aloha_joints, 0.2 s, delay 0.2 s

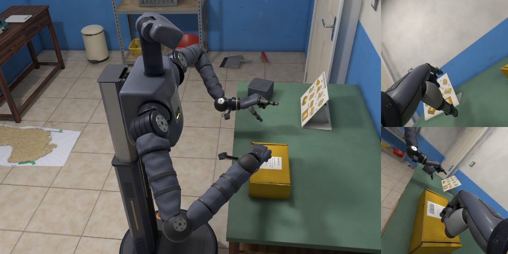R joints 30 51 -41 121 84 -47 -28, 438 -80 969, 13 38 -92, 29 87 40, 0, tips 21 44 80, 17 47 124, 6 44 74, -10 40 66, -22 39 60. L joints 30 73 -79 125 119 65 -59, 493 284 956, 83 -1 -56, -56 1 -83, 71, tips 15 12 123, 15 -104 124, 7 -43 74, -10 -40 66, -22 -39 60. Torso joints 726. Base. Camera 382 -1200 1987, -14 79 -60, 99 13 -6
[0.523, 1.277, -1.383, 2.189, 2.081, 1.134, -1.036, 0.73, 0.015, 0.012, 0.123, 0.015, -0.104, 0.124, 0.007, -0.043, 0.074, -0.010, -0.040, 0.066, -0.022, -0.039, 0.060, 0.522, 0.891, -0.710, 2.115, 1.468, -0.826, -0.489, 0.00, 0.021, 0.044, 0.080, 0.017, 0.047, 0.124, 0.006, 0.044, 0.074, -0.010, 0.040, 0.066, -0.022, 0.039, 0.060, 0.726, 0.000, 0.000, 0.000]

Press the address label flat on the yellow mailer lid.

[0.523, 1.277, -1.382, 2.191, 2.083, 1.135, -1.040, 0.73, 0.015, 0.011, 0.123, 0.015, -0.106, 0.124, 0.007, -0.043, 0.074, -0.010, -0.040, 0.066, -0.021, -0.039, 0.060, 0.361, 1.225, -0.510, 2.195, 1.659, -0.710, -0.497, 0.00, 0.021, 0.044, 0.080, 0.017, 0.048, 0.125, 0.006, 0.043, 0.074, -0.010, 0.041, 0.066, -0.022, 0.039, 0.060, 0.726, 0.000, 0.000, 0.000]
